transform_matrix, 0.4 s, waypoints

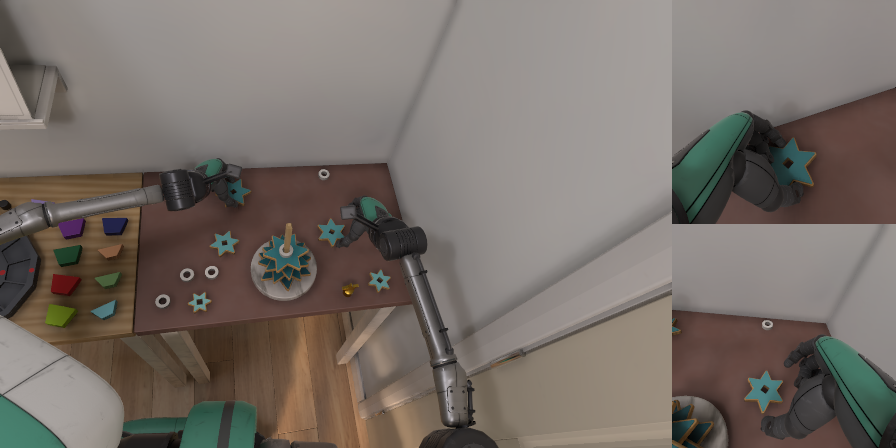R 541 -405 893, 11 39 -91, 96 -26 0, 47, tips 15 4 124, 15 89 125, 6 44 74, -10 40 66, -22 39 59. L 653 -156 835, 6 -42 -91, -98 -17 1, 32, tips 15 -15 124, 15 -81 126, 6 -44 74, -10 -40 66, -21 -39 60. Base. Camera 103 -249 1667, 49 -15 -86, -3 -99 15
right matrix: 0.240 0.965 0.108 0.541 0.882 -0.263 0.392 -0.405 0.406 0.001 -0.914 0.893; gripper: 0.047; thumb: 0.015 0.004 0.124; index: 0.015 0.089 0.125; middle: 0.006 0.044 0.074; ring: -0.010 0.040 0.066; little: -0.022 0.039 0.059
left matrix: 0.162 -0.985 0.064 0.653 -0.893 -0.174 -0.416 -0.156 0.420 0.011 -0.907 0.835; gripper: 0.032; thumb: 0.015 -0.015 0.124; index: 0.015 -0.081 0.126; middle: 0.006 -0.044 0.074; ring: -0.010 -0.040 0.066; little: -0.021 -0.039 0.060
base: 0.000 0.000 0.000

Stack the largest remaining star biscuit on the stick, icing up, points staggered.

right matrix: 0.240 0.965 0.107 0.542 0.882 -0.263 0.392 -0.405 0.406 0.000 -0.914 0.892; little: -0.021 0.039 0.059
left matrix: 0.165 -0.985 0.056 0.652 -0.893 -0.173 -0.415 -0.157 0.419 0.019 -0.908 0.832; gripper: 0.013; thumb: 0.016 -0.029 0.122; index: 0.016 -0.065 0.123; middle: 0.006 -0.044 0.069; ring: -0.010 -0.040 0.061; little: -0.021 -0.040 0.055
